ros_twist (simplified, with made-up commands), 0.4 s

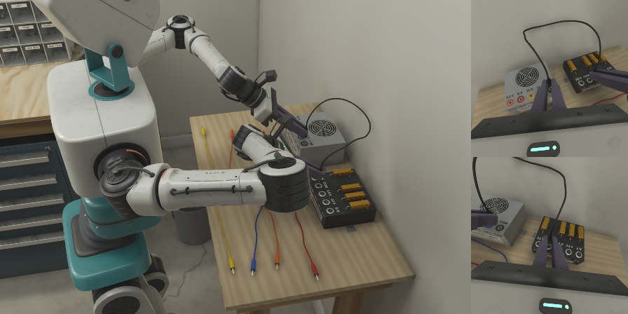R 545 -135 100, 77 -3 -64, -4 -100 0, 11. L 570 8 135, 71 -29 -64, -38 -93 0, 11. Base. Camera 20 -934 954, 26 72 -65, 94 -35 -1

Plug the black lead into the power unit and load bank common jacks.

right_twist: {linear: {x: -0.004, y: -0.003, z: -0.005}, angular: {x: 0.00, y: 0.00, z: 0.00}}
right_gripper: {position: 0.000}
left_twist: {linear: {x: 0.001, y: 0.002, z: -0.008}, angular: {x: 0.01, y: -0.03, z: -0.02}}
left_gripper: {position: 0.000}
cmd_vel: {linear: {x: 0.000, y: 0.000}, angular: {z: 0.000}}
